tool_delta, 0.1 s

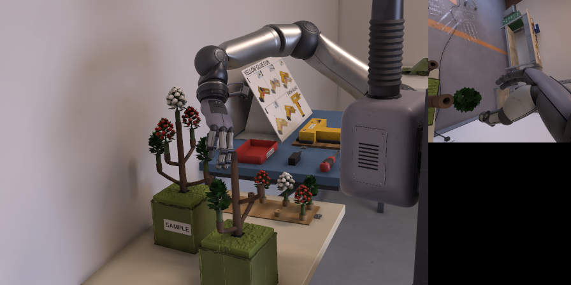R -15 357 991, -22 97 -7, 29 0 -96, 56, tips 12 5 104, 20 74 105, 6 74 105, -8 34 55. Base. Camera 705, -2 31 95, 100 6 0

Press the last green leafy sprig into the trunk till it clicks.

R491500460500500500501t501500500i501500500m500500500r500500500 B500500500
